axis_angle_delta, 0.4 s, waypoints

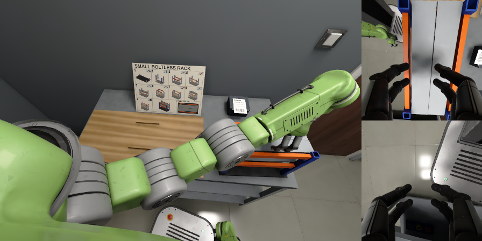R 158 -221 516, -1 -20 -98, -31 93 -19, 40, tips 18 -28 147, 18 28 147, -18 28 147, -18 -28 147. L 488 -221 1099, -5 7 -100, 95 31 -2, 51, tips 18 33 147, 18 -33 147, -18 -34 147, -18 34 147. Base. Head 20 55. Camera 100 22 1625, 54 20 -82, 34 -94 0

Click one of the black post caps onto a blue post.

right position: 0.0 0.0 0.0; gripper: 4.0; thumb: 0.0 0.0 0.1; index: 0.0 0.0 0.0; middle: 0.0 0.0 0.0; ring: 0.0 0.0 0.0
left position: 2.3 7.1 2.2; rotation: 0.07 0.88 -0.46 1.1; gripper: 3.6; thumb: 0.0 -0.8 0.0; index: 0.0 0.7 0.0; middle: 0.0 0.8 0.0; ring: 0.0 -0.9 0.0
base: 0.0 0.0 0.0
